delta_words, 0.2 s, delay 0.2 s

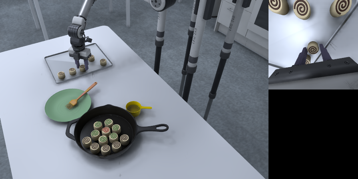R -294 810 1058, 0 100 0, 94 0 -33, 43. Base. Camera 1590, 0 68 73, 100 0 0

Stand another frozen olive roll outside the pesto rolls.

R right 0 close 5
